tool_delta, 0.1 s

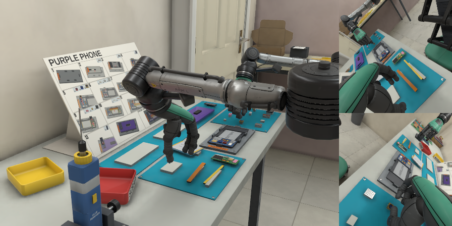R 250 387 1120, 0 100 0, -48 0 -88, 8, tips 18 30 107, 18 64 108, 6 44 74, -10 40 66, -21 39 60. L 26 338 728, 0 100 0, -66 0 -75, 49, tips 15 -15 124, 23 -79 125, 6 -79 125, -10 -40 66, -22 -39 60. Base. Camera 1263, 0 31 95, 100 -1 0

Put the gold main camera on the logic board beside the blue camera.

R500496505501501500501t500500500i500500500m500500500r500500499l500500500 L500500500500500500501t500500500i500499500m500500500r500500500l501500500 B500500500
